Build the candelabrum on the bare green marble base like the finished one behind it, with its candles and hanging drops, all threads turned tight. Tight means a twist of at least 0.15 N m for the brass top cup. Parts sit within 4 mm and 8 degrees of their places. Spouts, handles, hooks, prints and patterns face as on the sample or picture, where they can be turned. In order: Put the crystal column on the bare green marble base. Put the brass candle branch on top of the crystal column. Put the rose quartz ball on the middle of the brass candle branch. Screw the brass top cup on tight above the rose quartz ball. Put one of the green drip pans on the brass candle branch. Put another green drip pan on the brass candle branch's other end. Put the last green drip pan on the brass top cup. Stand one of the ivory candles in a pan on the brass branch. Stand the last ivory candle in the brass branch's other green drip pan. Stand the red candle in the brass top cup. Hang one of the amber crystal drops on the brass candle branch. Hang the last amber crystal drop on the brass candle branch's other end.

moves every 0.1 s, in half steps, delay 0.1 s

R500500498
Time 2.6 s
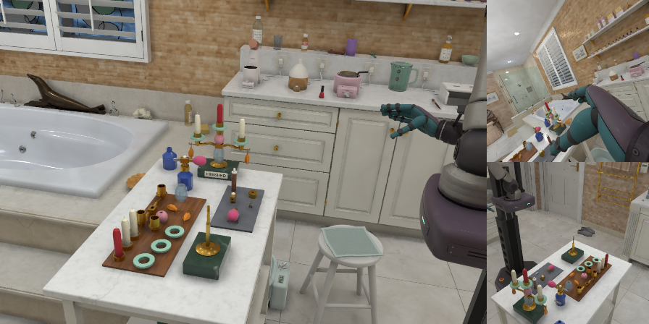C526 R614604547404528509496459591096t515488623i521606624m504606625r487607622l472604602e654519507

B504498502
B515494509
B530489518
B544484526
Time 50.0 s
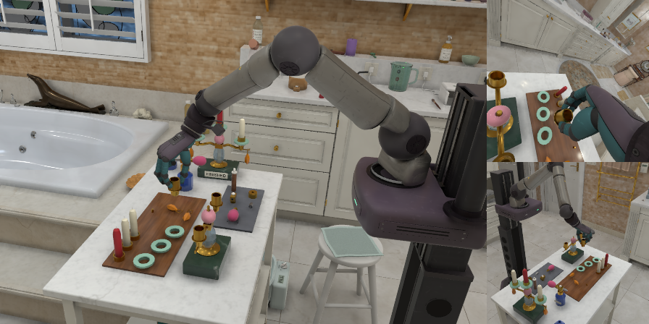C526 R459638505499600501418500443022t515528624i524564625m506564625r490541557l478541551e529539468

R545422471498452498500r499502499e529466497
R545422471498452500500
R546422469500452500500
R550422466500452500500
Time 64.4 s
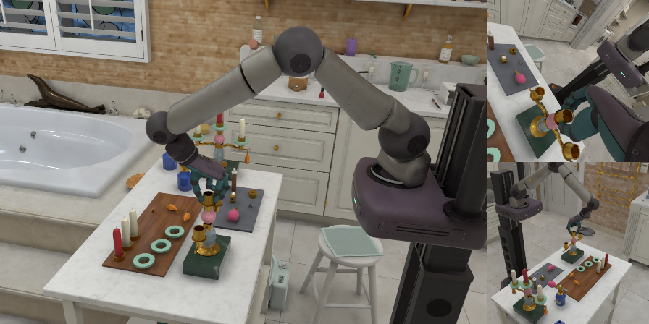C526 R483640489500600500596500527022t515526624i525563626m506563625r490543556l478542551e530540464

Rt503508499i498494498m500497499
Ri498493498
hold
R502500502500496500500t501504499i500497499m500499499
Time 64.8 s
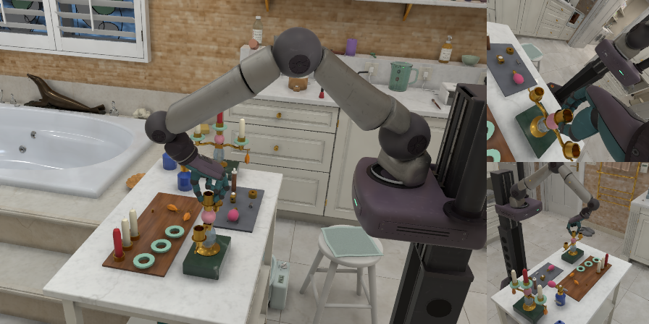C526 R483640489500600500597500526022t515526625i524564626m506563625r490543556l478542551e529540465

R502500502500492500500t500500499i501500500m500501500
R502500502500482500500t500498500i500502500m500502500
R502498502500470502500t500496500i500504500m500504500
R502498502500442502500t500494500i499509500m500508500r500499502l500499502
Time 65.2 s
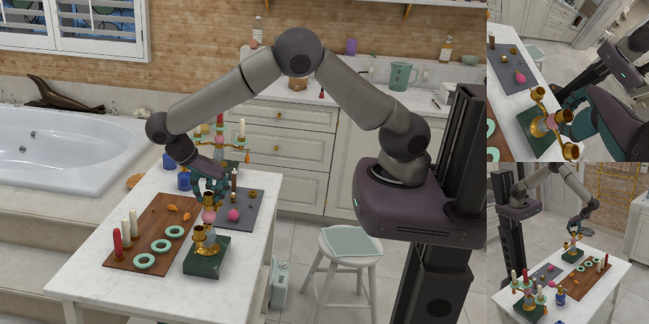C526 R483640489501600500595499532026t515525624i525566626m506565626r490543556l478542551e529540464

R504498503500408500500t500496500i499507500r500499504e535464473
R504498503500380500500t500499500i499504500m500504500r500497505l501498505
R502498502500366500500r500499506l501499503
R502498500500360500500i500499500
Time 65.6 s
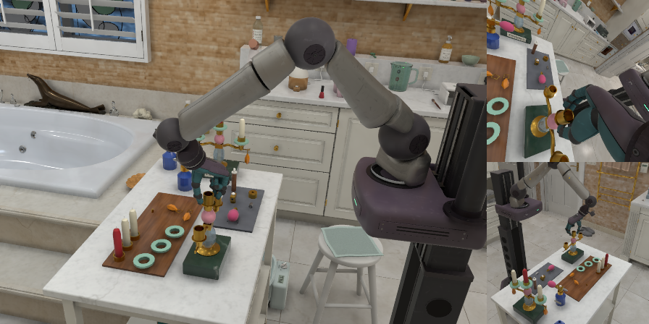C526 R483640489500600500566500575037t515521624i523573626m506572625r490540560l478540555e534535461

R500498500502360500500t500501500r500501503l501499503
R500498500502360500500r500500502
R500498500502360500500r500500502e565444514
R502498500500360500500l500500502
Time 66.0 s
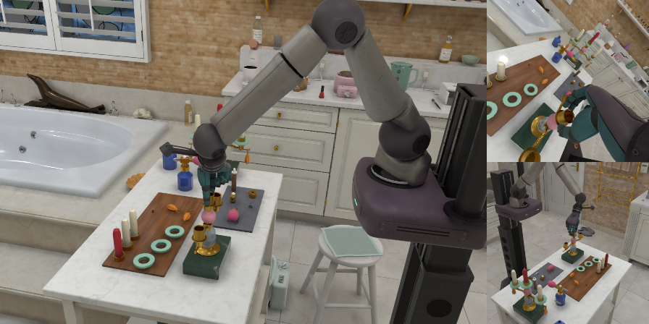C526 R482640489500600500492500600035t515522624i524572626m506572625r490540565l479539558e546525458

R502498500500360500500
R504500499500376500500
R507502497500400500500
R509504497498422500500e511522421
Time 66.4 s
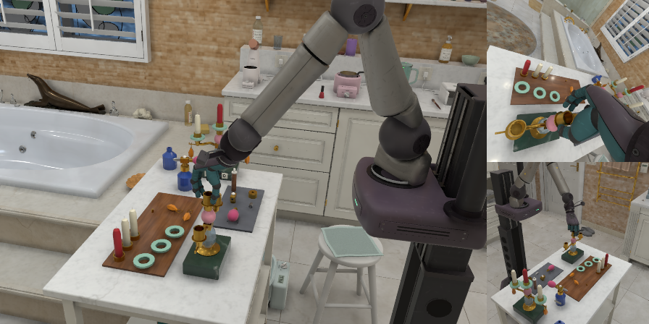C526 R482640489500600501424499566035t515522624i524572626m506572625r490541566l479539559e555517461

R508500499498434498500e502540401
R504496501498432500500e492544414
R502492500500412502500e473532469
R502496502500388502500e452524521
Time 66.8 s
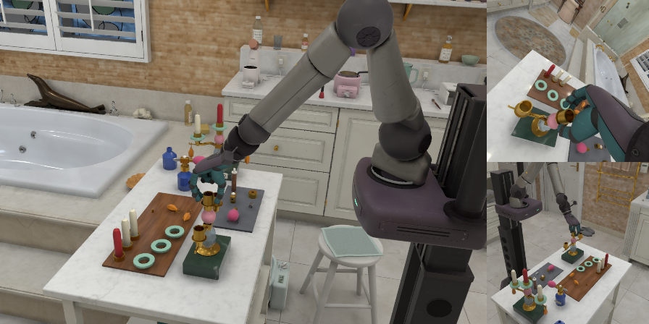C526 R483641488501600500404501529035t515522624i524572626m506572625r490541566l479539559e556522448

R499496504498370502500
R500498502498362502500
R502498500498360500500e426534571
R506498501498360500500
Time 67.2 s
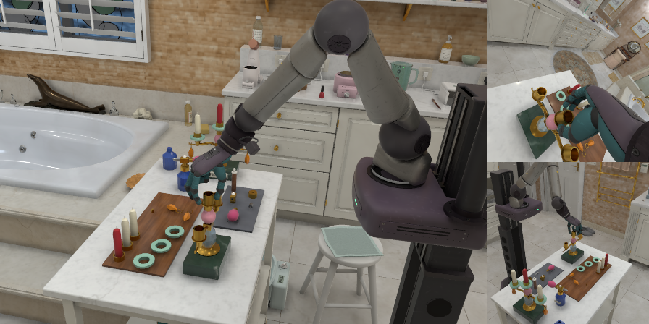C526 R482640488500600501410501457035t515522624i524572626m506572625r490541566l479539559e547526454

R506498501498362500500
R506500503496362499500
R503500505498362498500
R503500505498360498500
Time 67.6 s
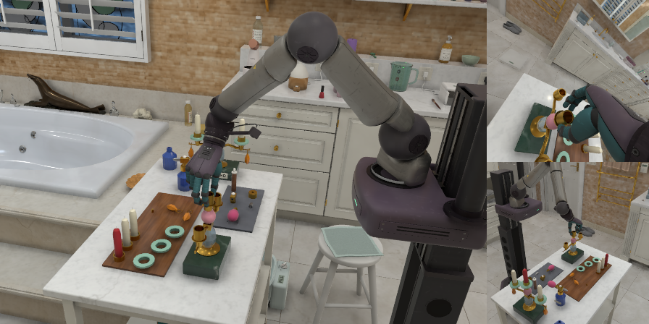C526 R483640488500600501468501405035t515522624i524572626m506572625r490541566l479539559e536533463

R503498505498360498500
R504498503498360498500
R502498502498362498500
R502500502500368500500e479546468
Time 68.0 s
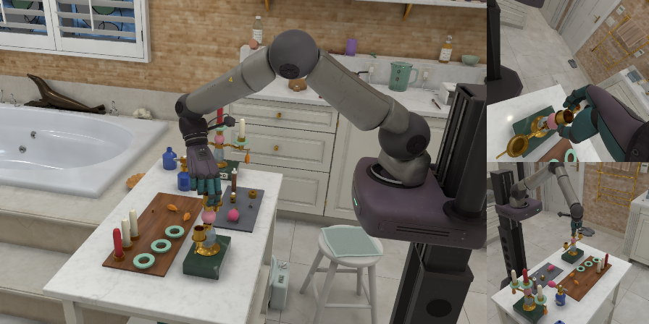C526 R483640489500600501548501412035t515522624i524572626m506572625r490541566l479539559e528542467

R500500502500388500500e487542457
R502498500500414500500
R502498500500448498500
hold
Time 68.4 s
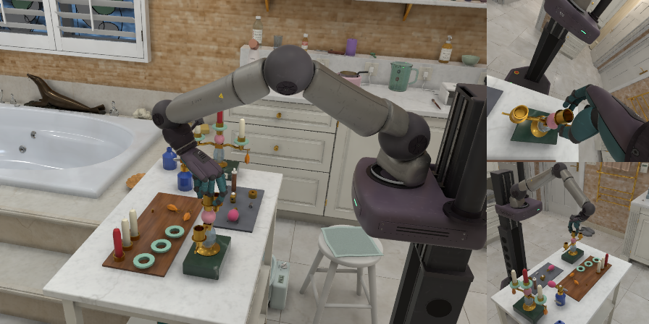C526 R483640488500600500592500460035t515522624i524572626m506572625r490541566l479539559e525549460

R502500502500492500500
R502500502
hold
Rt500501500i500497500m500499500
R504498503500502500500t500505500i500493500m500495500
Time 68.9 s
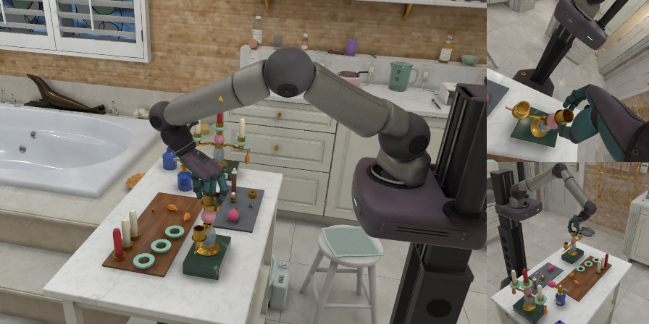C526 R483640489500600501593500463035t515522624i524572626m506572625r490541566l479539559e525549459

R504498503500504500500
R504498503500506500500t500505500i500493500m500495500
Rt500499500i500493500m500495500
Rt500499500i500493500m500495500
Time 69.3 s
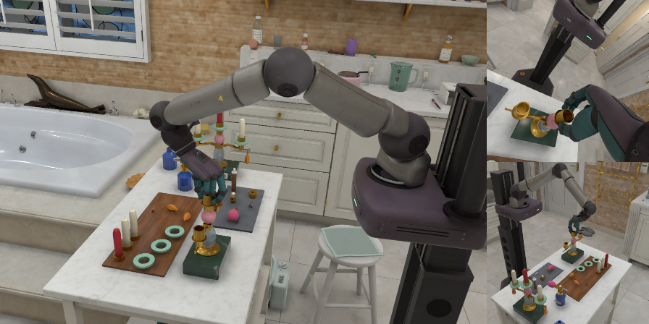C526 R483640489500600501592500461025t515525625i524564626m506566625r490541566l479539559e525549460

Ri500499499m500495500
Rm500494500
R500500502500502500500t500505499i499494498m500499499
R500500502500512500500t501509498i499491498m500497498r500500499l500500498
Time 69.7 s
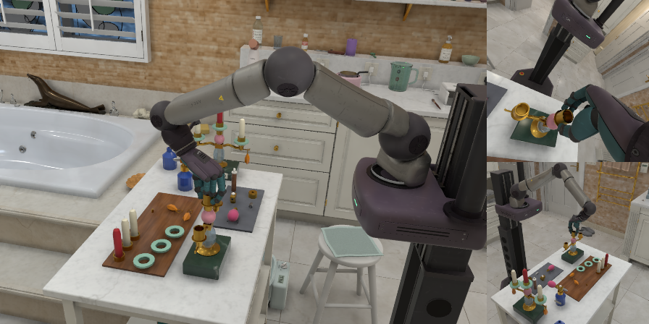C526 R483640489500600501592500461024t515524625i524564626m506563626r490541566l479539559e525549460

R500500502500528500500t501513497i499489498m500495497r500500497
R502498502500558502500l501500497
R502498500500592502500r500500497
R502498500500620502500r500500497l501501497
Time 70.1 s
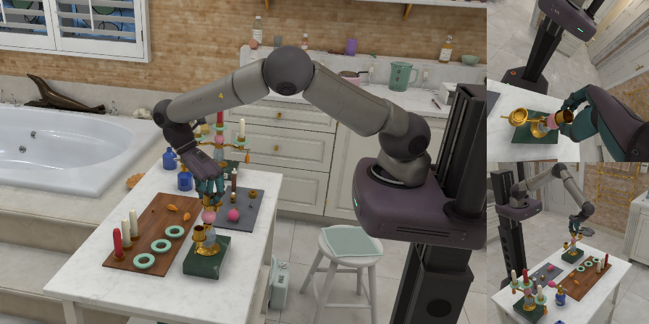C526 R483640489500600501582500443021t514526624i525561626m506563625r490540563l479539557e525549461

R500498500500632502500t503511498
R500498502500636502500r500500497l500500498
R500498502500636502500r499500497l500500498
R502498502500636502500
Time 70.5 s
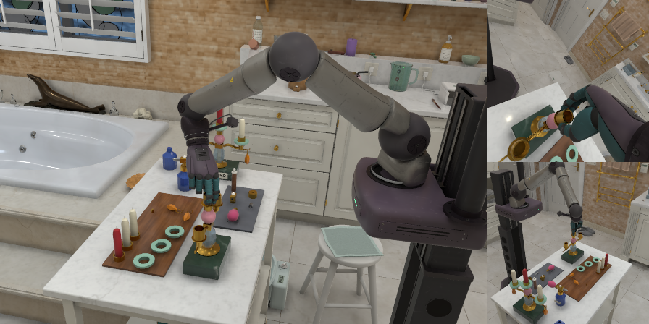C526 R483640488500600501521501402021t514526624i525561626m506562625r491540560l479540554e528543465

R502498502500636502500
R502498502500636502500t504512497r500501498l500501498
R502498502500636502500e559452449
R502498502500636502500
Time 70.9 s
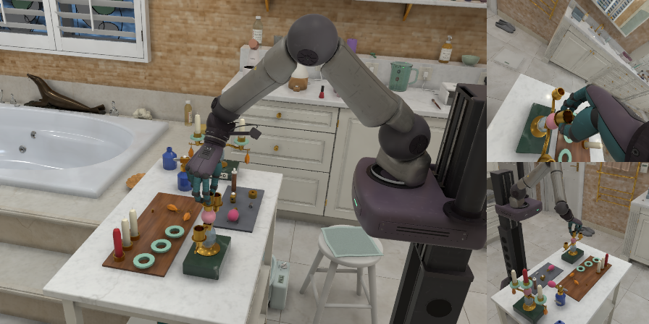C526 R483640488500600500445501417021t514525624i525561626m506562625r490541557l479540552e536533462

R502498502500636500500
R504500501500636500500i497490497m500496499r500502499l500501499
R504500501502636500500e575478427
R504498501502616500500
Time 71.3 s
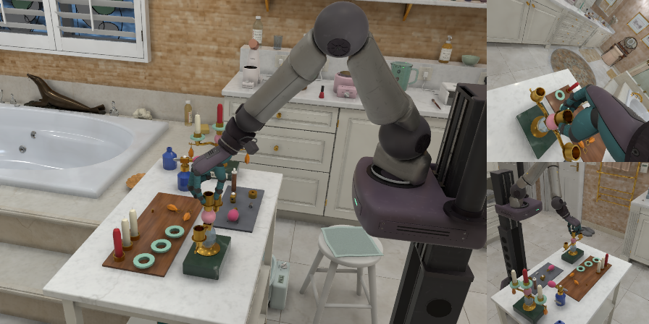C526 R483640489501600500402500481021t515525624i525561626m506562625r490542556l478541551e546527452

R504498501502586500500
R504498501502560500500
R504500501502546500500
R504502499502540500500
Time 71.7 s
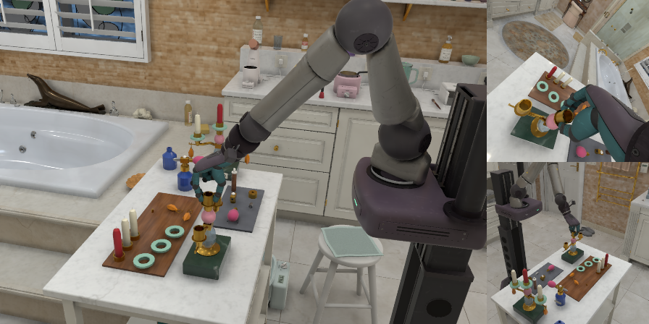C526 R483640489500600500405500532021t515526624i524562627m506563626r490543556l478542550e555523446

R502500498502538500500
R500498498502542500500
R498496500500568500500
R500498500500600500500
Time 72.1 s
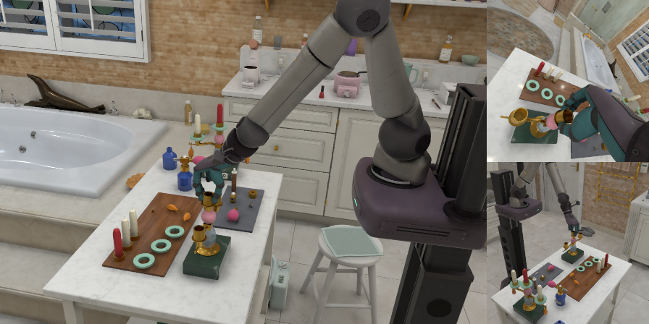C526 R483640489499600500420499560021t516525624i524561626m506562626r490543556l478542550e556517460

R502498500500624500500
R502500498500634498500
R502500498498634498500m500498498
R502498498498636500500
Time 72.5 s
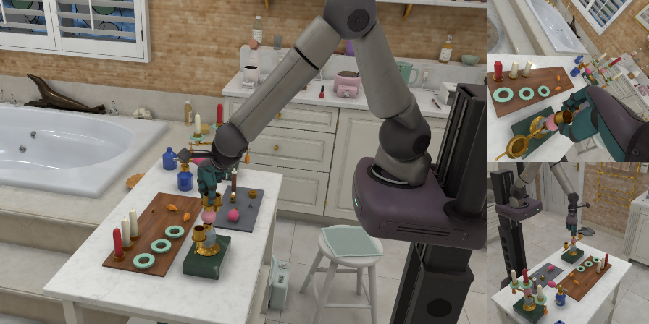C526 R483640489499600501472499596021t515525624i524561626m506562625r490543556l478542550e551520460

R502498498498636500500e429562499
R502498498500636500500
R502498498500636500500
R500498498500632500500
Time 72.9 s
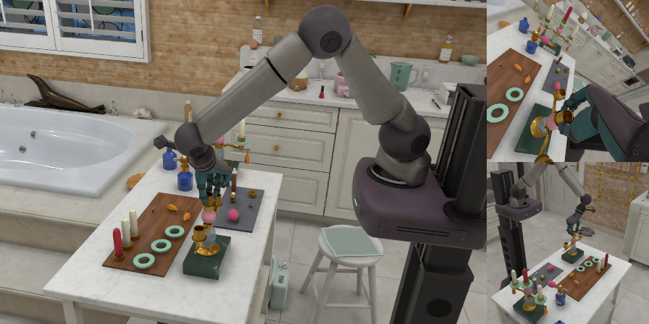C526 R483640489500600501549500587021t515525624i524561626m506562625r490543556l478542550e540529459

R500498498498612500500
R500498500498588500500
R500498500498552500500
hold
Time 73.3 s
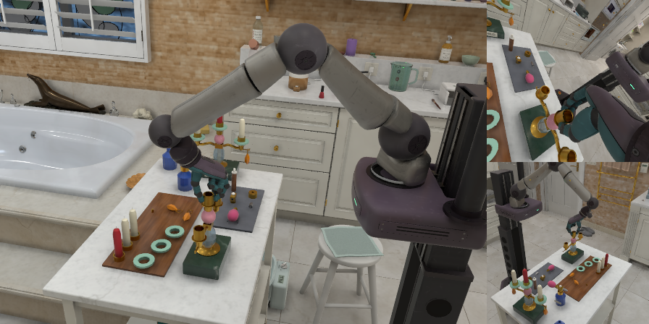C526 R483640489500600501591499541021t515526624i524562627m506563625r490543556l478542550e531538463

hold
hold
R500498502500496502500t502508499i498491497m500498500
R500498502500490502500t501503500i499497499m500499500
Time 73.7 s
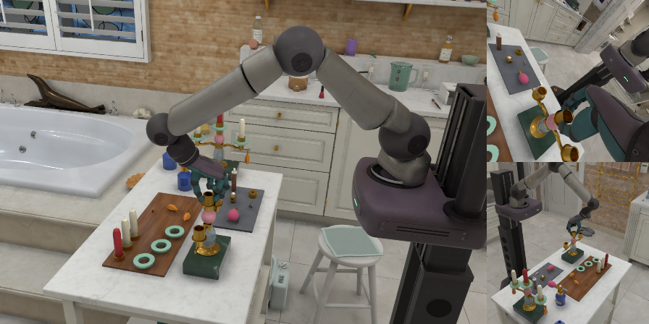C526 R483640489501600501594499535021t515526624i524562627m506563625r490543556l478542550e530540464

R500498502500476502500t500499500i500501500m500501500
R500498502500458502500t500497500i500503500m500503500e513484492
R500498502500426500500t500495500i500504500m500505500
R502498502500396500500t500493500i500511499m500508500r500498504l500499503
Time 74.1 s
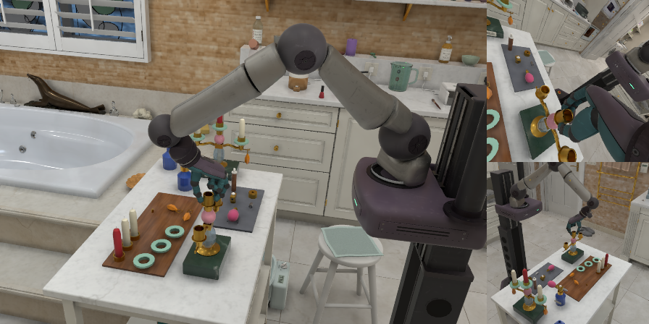C526 R483640489500600500587500549026t516524624i524565627m506566625r490543556l478542550e531538463

R502498502500374500500t500498500i499510498r500499504
R502498502500364500500i499505499m500504500r500498507l501498506
R502498502500362500500m500501500l500499503
R500498502500362500500i500498500r500500504e568438503
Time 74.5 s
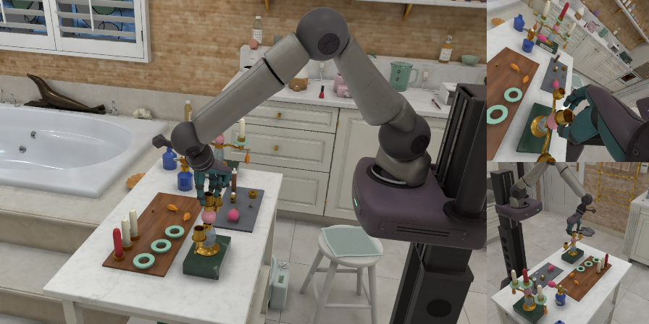C526 R483640489500600500535500594037t516521624i524574625m506572625r490541561l478540555e540530459

R500498500500362500500i500498500r500500502l500500502
R500498500502362500500r500500502
R502498498502362500500
R505500497500366500500r500500502l500500502e541472507
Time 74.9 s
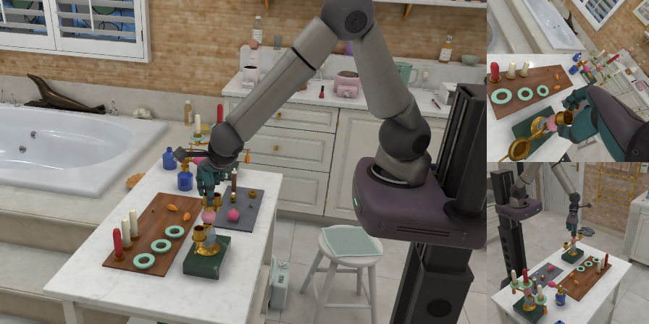C526 R482640489500600501458500591036t516521624i524572626m506572625r490541565l478540557e550520460

R507500497498390500500
R508504499498416498500
R508502499498438498500l501500501e504544385
R506498499500446500500l501499501e497554380
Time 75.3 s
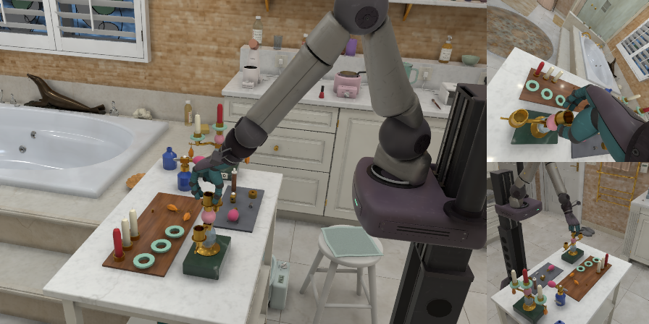C526 R482641489500600500413500549036t516521624i523572626m506572625r490541566l478540559e556517459

R502494498500448502500
R500492500499430504500
R501496504500402502500e453528513
R501498504500380500500
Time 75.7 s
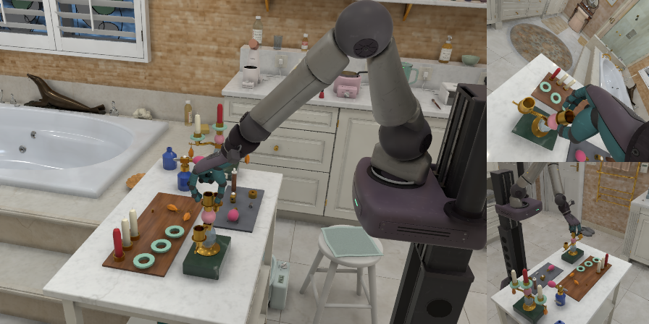C526 R483640488501600501401500516036t516521624i523572626m506572625r490541566l479539560e554525444

R502498502498368500500
R504498501498364500500e423530575
R506498501496362499500
R506500501498362500500
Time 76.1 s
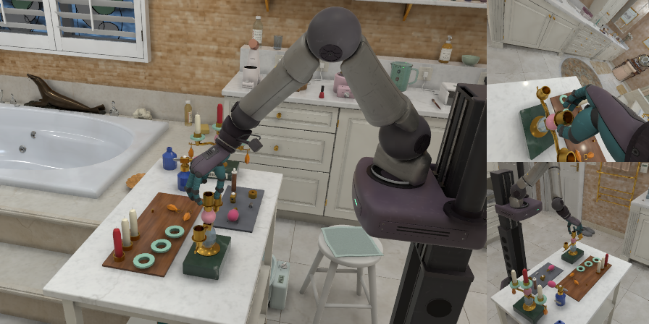C526 R482640488500600501417501444036t516521624i523572626m506572625r490541566l479539560e544529452

R506500503498364500500
R505500505498364498500
R505498505498364498500e446558532
R503498505498364498500
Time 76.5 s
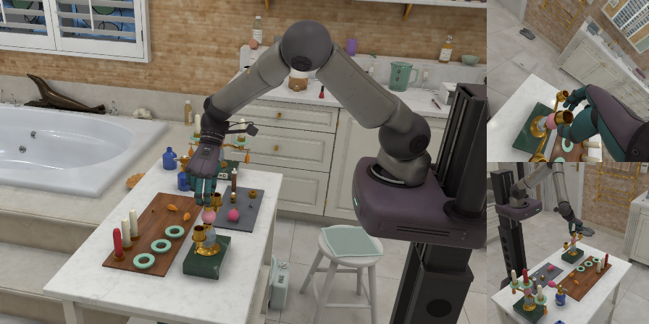C526 R483640488500600501492501400036t516521624i523572626m506572625r490541566l479539560e531539463

R504498503498364498500
R502500502498364498500
R502500502500364500500
R502500502500364500500
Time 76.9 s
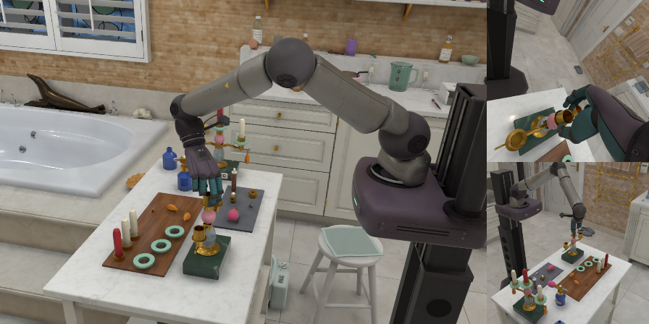C526 R483640489500600500558500419036t516521624i523572626m506572625r490541566l479539560e526545463

R502498502500364500500e499534443
R502498502500380498500
R502498500500402498500
R502498500500436500500
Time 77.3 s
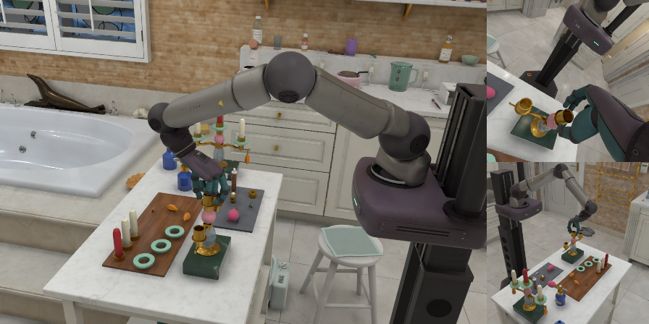C526 R483640489500600500599500487036t516521624i523572626m506572625r490541566l479539560e526551454

R502498502500466500500
hold
hold
hold
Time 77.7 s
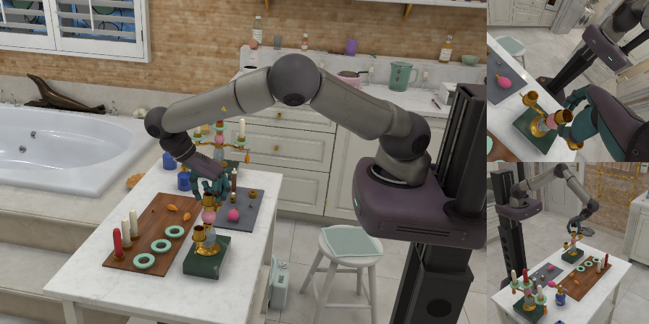C526 R483640489500600500600500502036t516521624i523572626m506572625r490541566l479539560e527551452

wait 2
R504500503e500492514
Re500484524
Rt499504500i500496500m500496500e499478532
R502498502500502500500t499505500i500495500m500495500
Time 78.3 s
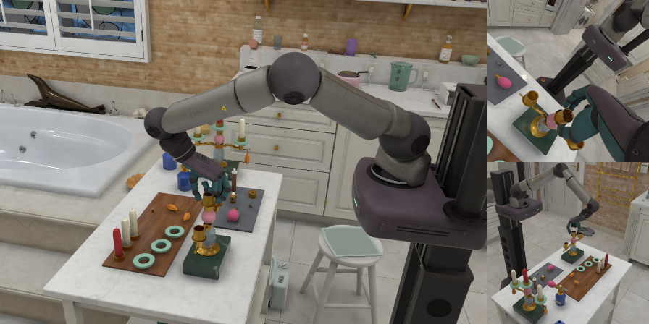C526 R483641489500600500600500502036t516521624i523572626m506572625r490541566l479539560e527550453

R502498500500504500500t500505500i500494500m500495500
Rt500505500i500494500m500495500
Rt500505500i500494500m500495500e499506496
Rt500499500i500499500m500495500
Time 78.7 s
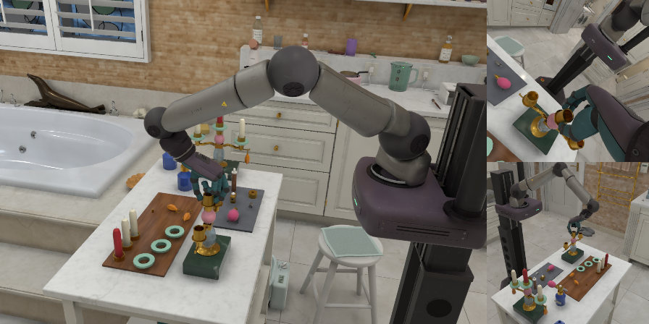C526 R483640489500600501600500500025t515526625i524566626m506567625r490541566l479539560e527548456

Rt500502499i500498499m500499499
R502500502500502500500t500508498i499496499m500498499r500500499l500500499
R502500502500506500500t501512497i499494498m500497498r500500497l500500497
R502498502500518500500l501500497
